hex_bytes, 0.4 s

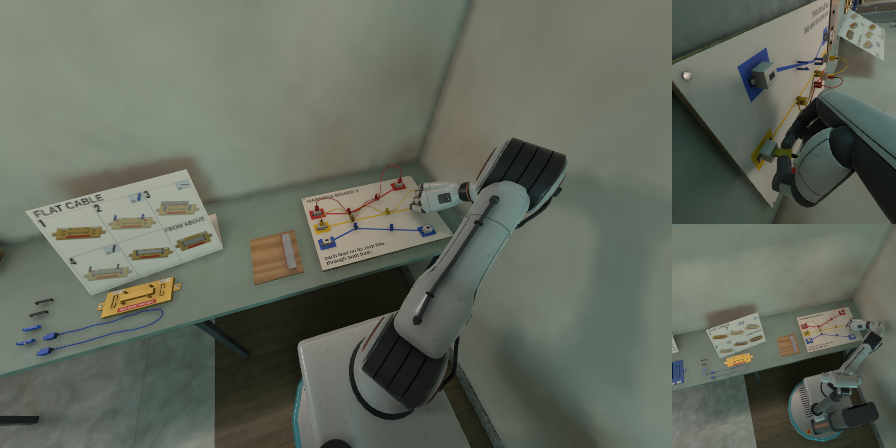R 350 736 706, -9 65 75, -95 16 -26, 1, tips 22 51 154, 26 82 157, 9 64 88, -14 62 79, -31 59 72. Base. Camera 1580, 0 78 62, 100 0 0

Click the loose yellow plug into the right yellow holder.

81A7FE8197C780F811FFF8088427D88117C07DA800800800800800800800800800800800800
